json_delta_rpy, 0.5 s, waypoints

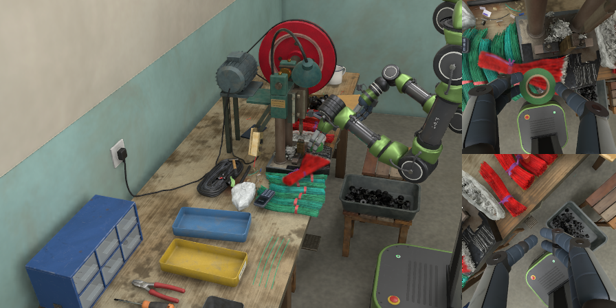R 400 -318 92, 36 -11 -93, -61 -78 -14, 4, tips 0 -11 145, 12 10 146, -12 10 146. L 519 -9 119, 37 -10 -92, -23 -97 1, 49, tips 0 32 145, 12 -33 147, -12 -34 147. Camera 216 1625 1085, 32 -79 -52, -94 -34 -6

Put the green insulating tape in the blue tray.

{"right": {"position": {"x": 0.2, "y": 0.0, "z": -0.1}, "rotation": {"roll": -0.1, "pitch": 0.0, "yaw": 0.0}, "grip": 0.04, "thumb": {"thumb_x": 0.0, "thumb_y": -1.1, "thumb_z": 0.5}, "index": {"index_x": 0.0, "index_y": 0.0, "index_z": 0.4}, "middle": {"middle_x": 0.0, "middle_y": 0.0, "middle_z": 0.4}}, "left": {"position": {"x": 58.9, "y": 124.7, "z": -2.3}, "rotation": {"roll": 0.6, "pitch": -0.4, "yaw": 23.8}, "grip": 0.26, "thumb": {"thumb_x": 0.0, "thumb_y": -12.1, "thumb_z": -2.0}, "index": {"index_x": 0.0, "index_y": 11.1, "index_z": -2.0}, "middle": {"middle_x": 0.0, "middle_y": 10.1, "middle_z": -2.0}}}
